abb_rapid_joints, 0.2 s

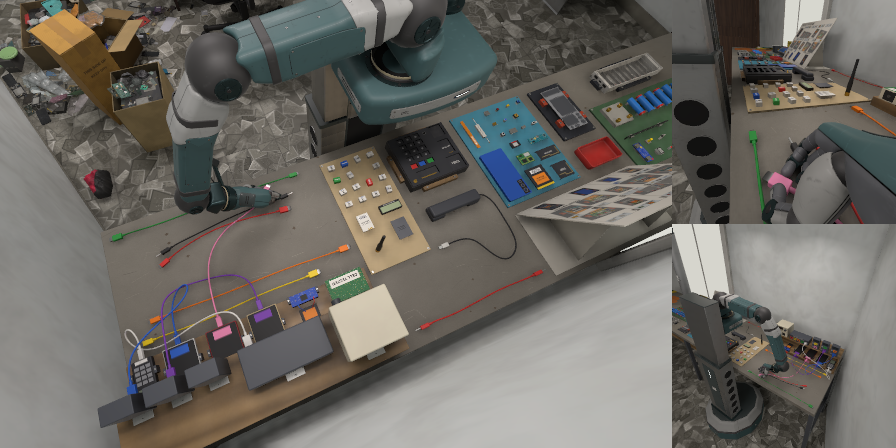R joints 89 84 76 69 -129, 29 -331 800, -48 34 -81, 61 79 -2, 4, tips 19 32 106, 18 59 108, 7 43 69. Torso joints 801. Base. Camera 520 -355 1690, -33 18 -93, 40 92 3
MoveAbsJ [89.1,84.1,75.5,68.9,-128.6], vmax, fine, tool0;
g_MoveTo 4.0;
Set_thumb [19.2,32.1,106.2];
Set_index [18.2,59.0,107.6];
Set_middle [6.7,43.2,68.8];
Set_torso [801.0];
Set_base [0.0,0.0,0.0];

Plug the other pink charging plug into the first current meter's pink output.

MoveAbsJ [88.8,82.0,79.1,65.2,-135.7], vmax, fine, tool0;
g_MoveTo 0.0;
Set_thumb [17.9,36.8,104.2];
Set_index [19.4,52.8,105.3];
Set_middle [6.7,43.2,66.7];
Set_base [0.1,0.0,0.0];
